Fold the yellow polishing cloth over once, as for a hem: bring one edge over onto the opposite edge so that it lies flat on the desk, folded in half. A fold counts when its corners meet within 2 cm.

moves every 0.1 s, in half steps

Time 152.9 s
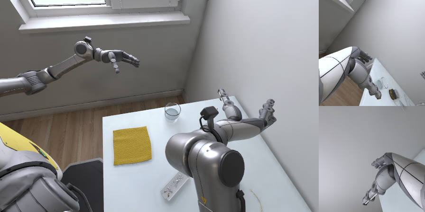C554 R565576312534509593594503465104t509490633i525612635m507613635r489613631e532608198 L469623397569513429431485429104t509510633i525388635m507387635r489387631e343649385

R496498498 L498498499
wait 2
Re499496502 Le501498494
Re497494501 L496500500e502494492
Re496494498 Le501492489
Re494494499 Le501492489
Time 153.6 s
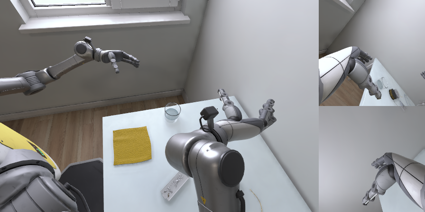C554 R565576312534509593594503465104t509490633i525612635m507613635r489613631e532607197 L469623397569513429431485429104t509510633i525388635m507387635r489387631e343647384

Re492494498 Le502488488
R498500499e492492498 Le503486486
Re490490497 L498500499e503486486
Re489490496 Le504484484
Re489490496 Le505482482
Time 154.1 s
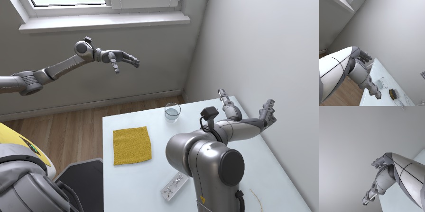C554 R565576313534509594594503465104t509490633i525612635m507613635r489613631e529605196 L469623397569513429431485429104t509510633i525388635m507387635r489387631e343644380

Re488488498 Le503480481
Re486488497 Le503480481
R496498500e486488497 Le505478482
Re486488497 Le505478482
Re480506503 Le505478482
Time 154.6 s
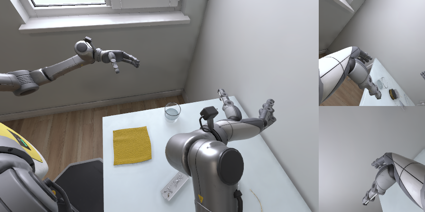C554 R565576313534509593594503465104t509490633i525612635m507613635r489613631e525602194 L469623397569513429431485429104t509510633i525388635m507387635r489387631e344638375

Re464550519 Le505478482
Re449584538 Le507480483
Re443586546 Le506480485
Re446568546 Le505480487
R496496498e451550539 L498496499e506482489
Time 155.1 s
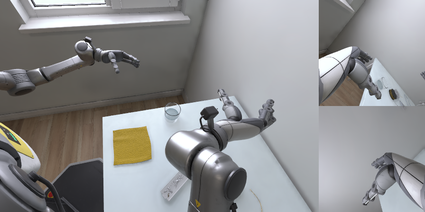C554 R565576313534509593594503465104t509490633i525612635m507613635r489613631e512618202 L469623397569513429431485429104t509510633i525388635m507387635r489387631e345633371

Re458536532 Le506484489
Re465524527 Le505486491
Re472516521 Le504488493
R497496501
Re490506510 Le504494497
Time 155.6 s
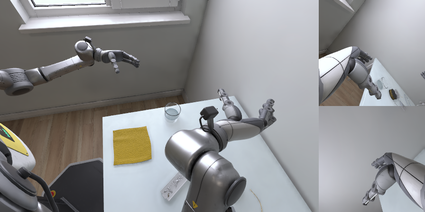C554 R565576313534509593594503465104t509490633i525612635m507613635r489613631e504624208 L469623397569513429431485429104t509510633i525388635m507387635r489387631e346630368

hold
hold
hold
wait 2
Li498500500m499513501r500507501
Li495500500m498546486r499535497
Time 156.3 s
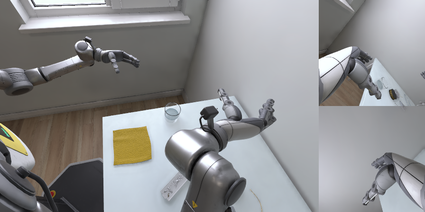C554 R565576313534509593594503465104t509490633i525612635m507613635r489613631e503624209 L469623397569513429431485429104t509510633i524387635m506391636r489389632e346629368

Li493500500m499557464r499564471
Li494500500m501544452r500557450
Lm501518466r500527449
Lr501505475
Lm501501493r501501492
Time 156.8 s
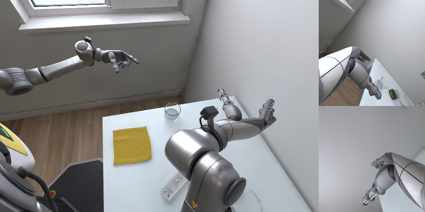C554 R565576313534509593594503465104t509490633i525612635m507613635r489613631e503624209 L469623397569513429431485429073t509510633i517388634m506453585r489457576e346629368

Lm501500495r501500495
hold
Ri498500500m499490500r500496501 Lm500500499
Ri495500500m498463491r499475498
Ri493500500m499442467r499439478
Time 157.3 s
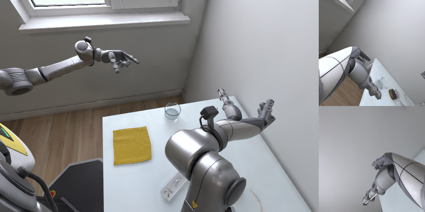C554 R565576313534509593594503465098t509490633i522612635m505595634r488603632e503624209 L469623397569513429431485429074t509510633i517388634m507453581r490457571e346629368

Ri494500499m501452451r501439450
Rr502466446
Rm501494484r502492466
Rm501499497r500500489
Rm500500495r500500497
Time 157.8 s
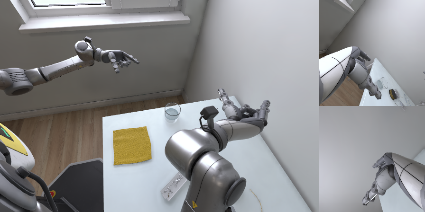C554 R565576313534509593594503465071t509490633i517608636m506547585r489543573e503624209 L469623397569513429431485429074t509510633i517388634m507453581r490457571e346629368

R496498498t501503501i500502500m500500495 L496498498t501497501i500505501
R490502493498496504500t501506501i500499500 L494496490503500504500t501494501i500509501
R481510485494490511500t502509501i500494500 L493494476507500508500t502491501i500511501
R470520475490482518500t502510500i500491500 L490492460513498514500t502490500i500510500
R461528467488478523500t502509500i500491500 L487490449516500516500t502491500i500510500
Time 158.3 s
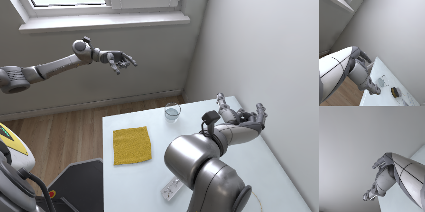C554 R561579310527515595595509472058t510500634i517601636m506547581r489543572e503620201 L469623393569521431432484428057t510500634i517401635m507453581r490457571e341627370

R454534463485474524500t502509500i500491500 L485492444517500519500t502491500i500510500
R450538466483472523500t502509500i500490500 L486494442517502519500t502491500i500510500
R446544466483472523500t502510500i500490500 L486498442517504519500t502490500i500510500
R439550465483472523500t502510500i500490500 L485500440520506518500t502490500i500510500
R434556462482472520500t502509500i500490500 L485502440520506518500t502491500i500505500e495482518
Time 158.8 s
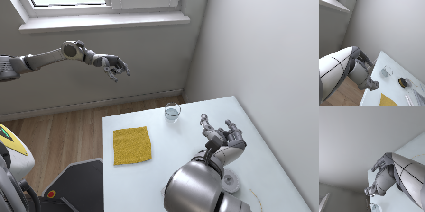C554 R547591301500531595596527491035t513515634i517586636m506547581r489543572e498605181 L465623377563543435434486426033t513485634i517417635m507453581r490457571e333619378

R428560461481470517500t501507500i499495500 L485506440518508517500t500501500e502488513
R424562463482470515500t500499500i500497500 L487510440518510517500t500489498i501514497m500500498r500499498e508490511
R422564467484472512500t500511498i501484497m500500498r500500498e454466455 L489512441519512515500t500501500i500502500m500500499r500499500
R421568469485474506500t500499500i500498500m500500499r500500499 L489518444518514512500t500499500m500500501r500500501
R420568470486476504500t500499500i500502500m500500501 L488522446518518512500t500500501i499494501m500500501
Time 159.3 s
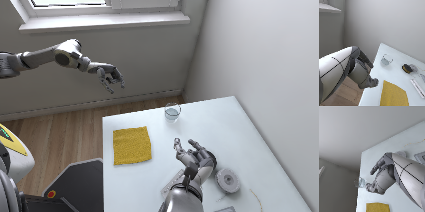C554 R526608292473544586592538509018t514525633i517572635m507547579r489543571e485595167 L462628362550562439429489430026t514480634i517423635m507453580r490456571e334617380

R420566472487478500500t499498501i499507501m500500501r500500501 L487526449517520511500
R419566474489478496500 L489530453516520509500
R418568476490480493500t500501500 L491532459515522506500
R417568477491480488500 L491536463513522505500
R416568479492482485500 L492538468510524503500
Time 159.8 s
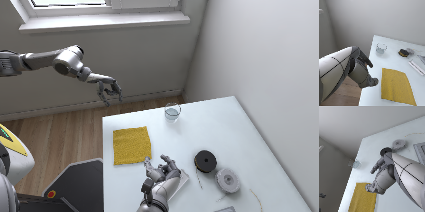C554 R505627285461554575591535523024t514523634i516579636m507547580r489543571e470592160 L459637350534574442418493443024t514477634i516421635m507453580r490457571e336616381

R415566481493482483500 L493538471509524500500
R416566484494482478500 L493540476509524500500
R416566484496484475500 L494540481507524499500e507500499
R419562486499486472500 L497540485505524498500e509502500
R424556488500486470500 L496538486503522499500e509502500
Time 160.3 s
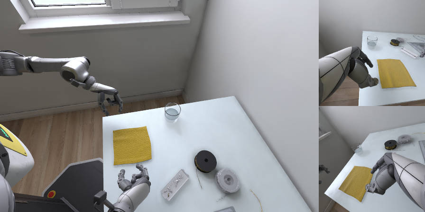C554 R483646280463565567592516535024t514522634i516579636m507547580r489543571e452591157 L457648344521578441407496462024t514477634i516421635m507453580r490457571e338616382

R440544493500488475500 L496530491503518499500
R458530493501492482500e452502504 L498520495503514499500
R475516496501496489500 L497512496503508499500
R490506497
hold
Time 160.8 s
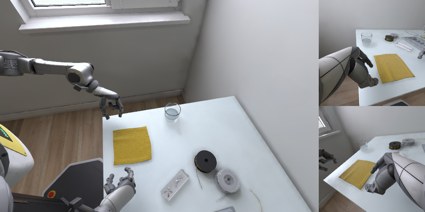C554 R473653279470569565591502540024t514522634i516579636m507547580r489543571e441591158 L456653343515579440404497473024t514477634i516421635m507453580r490457571e340616382

hold
hold
hold
hold
L497496496
R499498497
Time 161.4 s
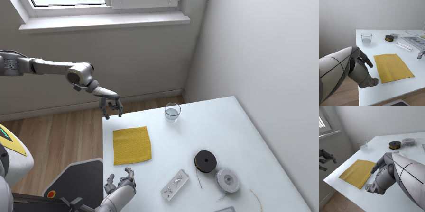C554 R473653279469569565591502541024t514522634i516579636m507547580r489543571e442591158 L456653343515579440404497472024t514477634i516421635m507453580r490457571e340616382

hold
L498500499
hold
R495504509 L502504492
R489518533 L510518473500502500500
R485532553500502500500 L517534457
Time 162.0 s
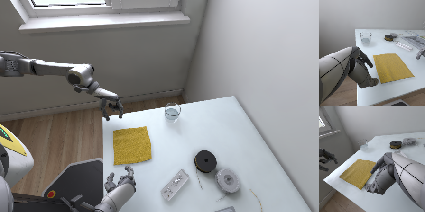C554 R473655282469569565591502540024t514522634i516579636m507547580r489543571e440595160 L457655340514579440404497473024t514477634i516421635m507453580r490457571e341617381

R477544558 L517544448
R478546549 L512544449
R482538533 L506538460
R489530517 L504530477
R494524506 L501524489
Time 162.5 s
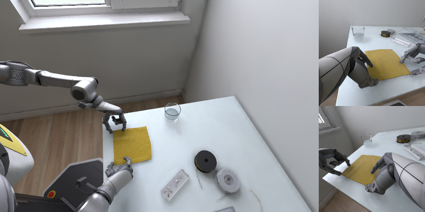C554 R468666293470569566592502540024t514522634i516579636m507547580r489543571e433609171 L460666330514579440404497473024t514477634i516421635m507453580r490457571e345624375

R497516501 L500516496
R498508499 L498508499
R499504497
hold
Lt500501500
Rt500502500i499498500 L500502500t500498500i499502501
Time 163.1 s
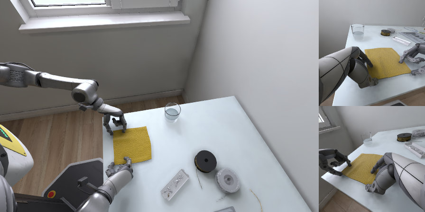C554 R468668294470569566592502540024t514523634i517578636m507547580r489543571e433610171 L460668329514579440404497473024t514477634i517421635m507453580r490457571e345625374

R503504499t501508499i501491499m500500499r500500499 L502502501t500495499i500502500
R504504500t502521495i503479494m500500497r500500497 L504502500500500500500t502481496i502516497m500500498r500500498
R506502501t504535488i505466487m500500496 L506502501t503467490i504530490m500500496r500500497
R506500501t504535486i505468485r500500497 L506500501t504461483i505537483r500500497
R504498502t501518493i500484493m500500497r500500497 L505498503t502476490i503522490m500500497r500500497
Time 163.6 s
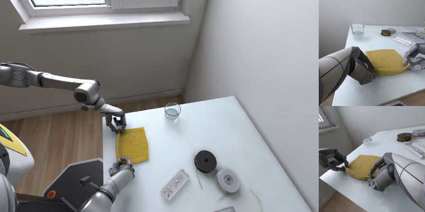C554 R470668294470569565592502540000t517542630i521558631m507547576r489543568e434611172 L462668330514579440404497473000t518456630i519439632m507453576r490457568e346625374

R504498502t500510497i497492497m500500497r500500497 L504498500t500485495i501515495m500500497r500500497
R504498502t499507498i498494498m500500497r500500497 L504498500t500493498i500508498m500500497r500500497
R504498500t499508498m500500497r500501497 L504498500t500492497i501510497m500500497r500500497
R504498500t500509497i500493498m500500497r500501497 L504498502t500490497i502511497m500500497r500499497
R504498500t500510497i501492498m500500497r500501497 L504498500t500490497m500500497r500499497
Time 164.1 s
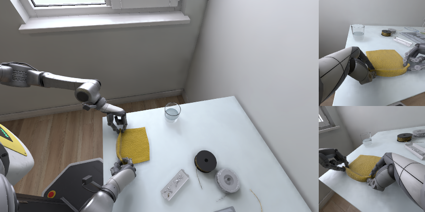C554 R471668295470569565592502540000t517540632i518559632m507547571r489544563e435612172 L463668330514579440404497473000t518457632i518438633m507453571r490456563e348625374

R504500502t500511497m500500497r500501498 L504498500t500489497i501512496m500500497
R505500503t500512496i501491497m500501498r500501498 L504500500t500487496i501513495m500499497r499499498
R506498501t501513496i502490496m500501498r500502499 L504500500t501487495i502513495
R504498500t501513496i502489496m500501499 L504498500t501487495r500499499
Rt501513496 Lt501487495r500498499
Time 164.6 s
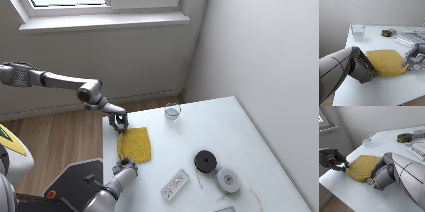C554 R473668295470569565592502540000t517541632i518559633m507548568r489547560e437613172 L465668331514579440404497473000t518456632i518438634m507452568r489454561e349625374

R500494500t501513496 L500494500t501487495i502514495
R500484500t501514495i502488495 L500484500t501487495
R504472500t501514495i502487495 L504472500t501487495e506498501
R513464500t501514495 L515464501t501486495
R524462502t501514495 L527462501t501486495
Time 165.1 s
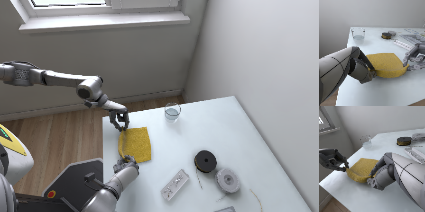C554 R475662296470569565592502540000t517541633i518559633m507549568r489547560e437612172 L467662331515579440404497473000t518456632i518438634m507452568r489453560e351624375

R536468506t501515495 L537466504t501486495
R544478508t501515495 L543476505t501486495i502515494
R546494507t501515495 L545494504t501486494
R543508505t501515495i502486495 L544508503t501486494
R537518504t501515495 L535518503t501484494i503517494
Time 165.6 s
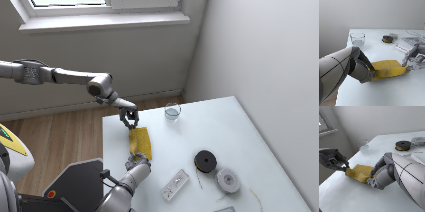C554 R486660298469569565592503540000t517541633i518559634m507549568r489547560e447615173 L479660332514579440404497474000t518456632i517438634m507452568r489453560e362622377

R523518504t501516494 L523518504t502480491i504521491
R511510501t501517494i502485494 L510512503t503475489i505525488
Rt501517494 Lt502475488i504526487m500499500
Rt501517494 Lt501483493i502518492m500499499
Rt501517494 Lt501485495i502516494
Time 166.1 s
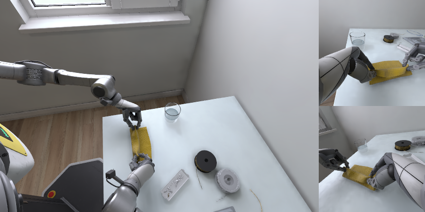C554 R489662298470569565592502540000t517541634i518558634m507548568r489547560e451616174 L481662333514579440404497473000t518456633i517438634m507451567r489453560e365623376

Rt502517494 L498498499t501485495
Rt502517494 Lt501485494
R501502498t502517494 L507500499t501484494
R504506497t502517494 L519504499t501484494m500500501
R505506498t501513495i502489496m500500502r500499501 L516506500t500489496i502513495m500500502r500501502
Rt500502498i500501499m500499505r500497506 L507504499t499501499i500502499m500501505r500501505
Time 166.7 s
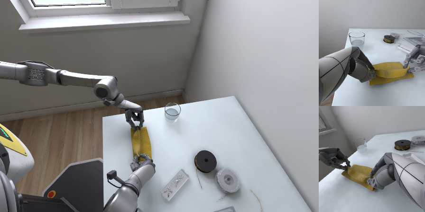C554 R490663298470569565592502540000t517541634i518558634m507548568r489547561e452616174 L484663333514579440404497473000t518456633i517438635m507451568r489453560e368623375

R501502498t498492500i498510501m500499510r500498507 L502502501t498511501i499493501m500503508r500504508
R503502499t498490501i498512502m500499506r500500507 L502500501t498513501i499492501m500501506r500501506
R506502501t498490501i498511501r500499506 L506500501t498512501i499492501r500501506
R512500502t499496501i499504501m500500502 L512500502t499505500i500497500m500500502
R522500505i500501500 L520500504t500501500m499500502
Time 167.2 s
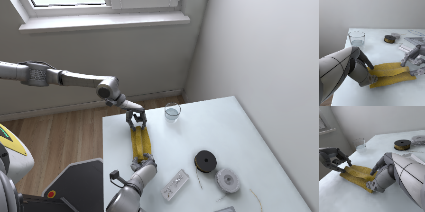C554 R492664298470569566592502540013t515530634i516571635m507547577r489543571e454616174 L486664333514579440404497473013t515470634i516429636m507453576r489456571e370623374

R531498506t500501500i500499500m500500502 L527500505t500497500i500502500m499500505
R540498506m500500502 L533498507i500503499m500500503
R546498507 L534498509t501487497i501513497m501500500r500500498e533500490
R545502506 L530500512t500499500i500502500m500500501r500501500
R539504503 L524504511t500498501i500501501
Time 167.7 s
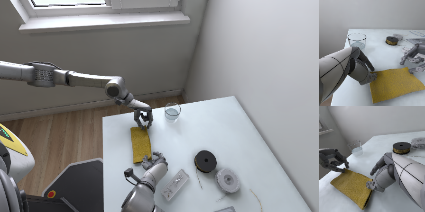C554 R503665300469569565592503540012t515531634i516571636m507547580r489543572e465616176 L495664335514579440404497474000t517462633i517437634m507453579r489456570e378622373

R531502501 L518502510i500499501r500500501
R527498501 L511500508t500495499i501506499m500500499
R522488498e517498502 L504486509t500499500i499500500m500499500
R515476494 L499472511i500499500
R507478495 L496474507i500498501m500500501
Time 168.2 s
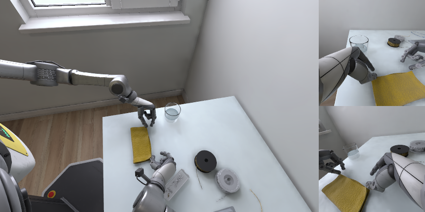C554 R510663299470569565592502540012t515531634i516571636m507547580r489543572e472615176 L498662338514579440404497473002t516462634i517437635m507452580r489457571e381620374

L496488503
hold
hold
R496466486 L490470510
R493434471 L480440523
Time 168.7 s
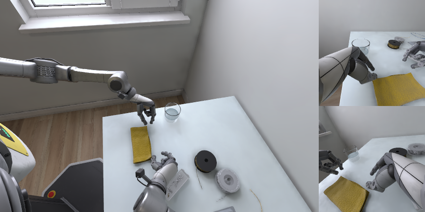C554 R511657297470569566592502540012t515531634i516571636m507547580r489543572e472613174 L497657340514579440404497473002t516463634i517436636m507453581r489457571e380619376

R483420461 L471422532
R476422457 L467422535
R476434460 L469432531
R480448466 L475446525e481480522
R487470482 L485470515
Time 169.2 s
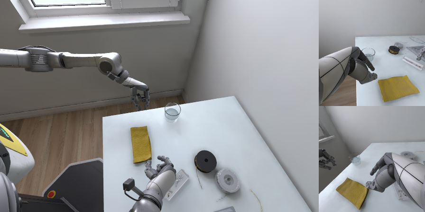C554 R506640288470570565592502540012t515531634i516571636m507547580r489543572e468600164 L490640348515579440404498473002t516463634i517436636m507453581r489457571e374611385

hold
hold
R498500499
R496502500
R486518513
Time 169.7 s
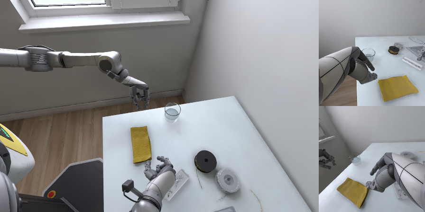C554 R505641288470569565592502540012t515531634i516571636m507547580r489543572e468598163 L490640348514579440404497473002t516463634i517436636m507453581r489457571e373611385

R478536527
R475544534
R472546535e473558538
R472546535e470554538
R473546533e473548538
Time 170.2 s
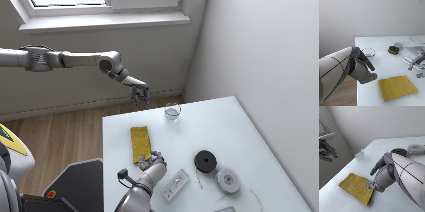C554 R499653297470569566592502540012t515531634i516571636m507547580r489543572e461612171 L490640348514579440404497473002t516463634i517436636m507453581r489457571e373611385

R474546531
R477544530
R494538519
R512532507
R526522498
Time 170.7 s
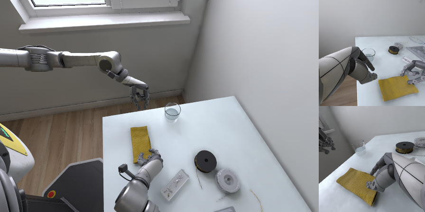C554 R498664302470569566592503540012t515531634i516571636m507547580r489543572e460619178 L490640348514579440404497473002t516463634i517436636m507453581r489457571e373611385

R530514496
R532506495
R532502495
R531500494
R529498493
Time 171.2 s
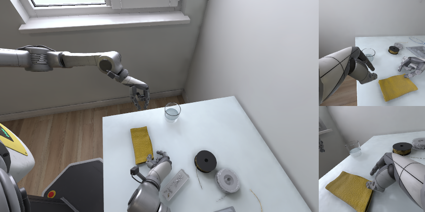C554 R507666301470569565592503540012t515531634i516571636m507547580r489543572e469617177 L490640348514579440404497473002t516463634i517436636m507453581r489457571e373611385

R528494495
R530486496
R524468493
R517450489
R510436482e508476481
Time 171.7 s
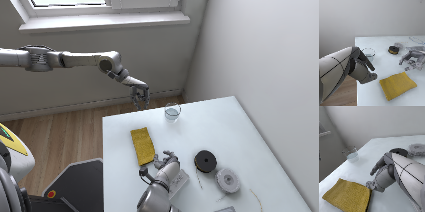C554 R514658299470569565592503540012t515531634i516571636m507547580r489543572e476612175 L490640348514579440404497473002t516463634i517436636m507453581r489457571e373611385

R505428473e505466473
R505426466e507454467
R505432466
R500458479
hold
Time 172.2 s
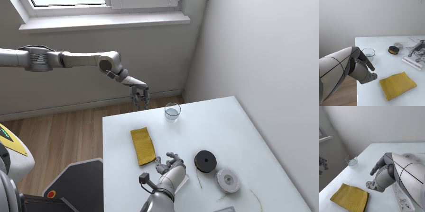C554 R515643292470569565592502540012t515531634i516571636m507547580r489543572e477602168 L490640348514579440404497473002t516463634i517436636m507453581r489457571e373611385

hold
R498498499
R496500500t500498500i500501500
R477510505499508502500
R458522511499518502500t500499500
R449530513499522502500
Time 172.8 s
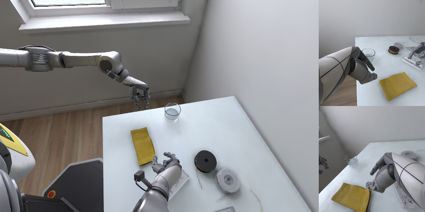C554 R511646293473569567594504534014t515529634i516572636m507547580r489543572e468609170 L490640348514579440404497473002t516463634i517436636m507453581r489457571e373611385

R448538515499522502500
R448548515498522504500
R452552513498520504500e374550556
R471548507499512502500e406534547
R490542501e459516525
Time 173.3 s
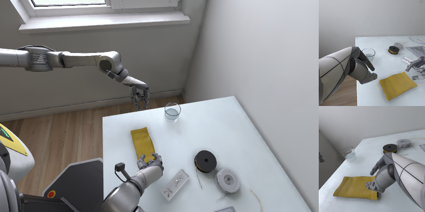C554 R500658297484569571598506517014t515529634i516572636m507547580r489543572e438623182 L490640348514579440404497473002t516463634i517436636m507453581r489457571e373611385

R502534496e494506506
R505526496e506502501 L499498497
R505518496e507500499
R502514496e507500499
R501510498e506502501
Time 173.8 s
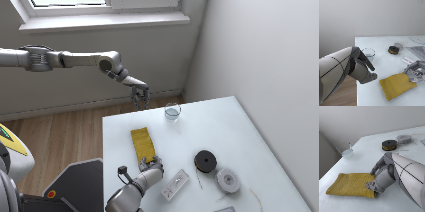C554 R501665297484569570598506517014t515529634i516572636m507547580r489543572e438623183 L490640348514579440404497473002t516463634i517436636m507453581r489457571e373611386

R501508498e504502502
Re502502501
hold
R498492499
R498482499
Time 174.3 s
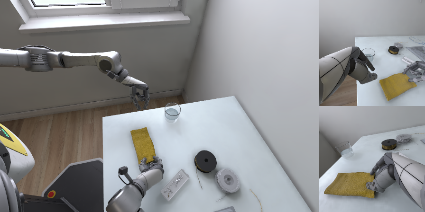C554 R501666297484569570598506517014t515529634i516571636m507547580r489543572e439623183 L490640348514579440404497473002t516463634i517436636m507453581r489457571e373611386

R497466496
R498448492
R500432479
R504422468
R507420463
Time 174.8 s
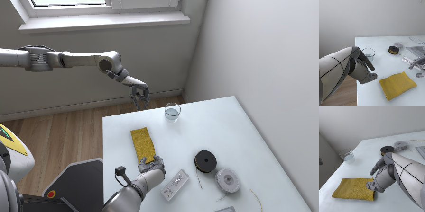C554 R502652292484569570598506517014t515529634i516572636m507547580r489543572e439619178 L490640348514579440404497473002t516463634i517436636m507453581r489457571e373611386

R507430463
R502458476
R498484492
hold
hold
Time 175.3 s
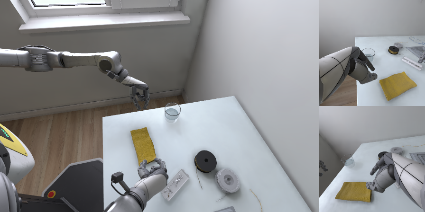C554 R503642287484569570598506517014t515529634i516572636m507547580r489543572e441614173 L490640348514579440404497473002t516463634i517436636m507453581r489457571e373611386

hold
hold
hold
hold
hold
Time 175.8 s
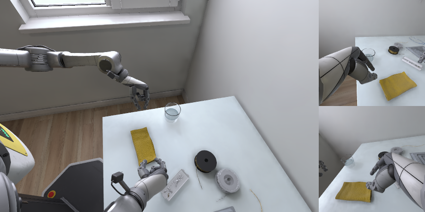C554 R503642288484569570598506517014t515529634i516572636m507547580r489543572e441614173 L490640348514579440404497473002t516463634i517436636m507453581r489457571e373611386

hold
hold
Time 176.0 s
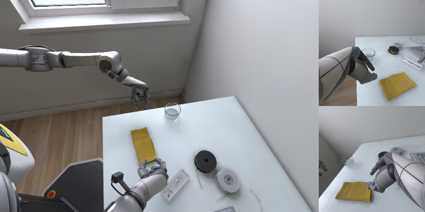C554 R503642288484569570598506517014t515529634i516572636m507547580r489543572e441614173 L490640348514579440404497473002t516463634i517436636m507453581r489457571e373611386

R498498499
done
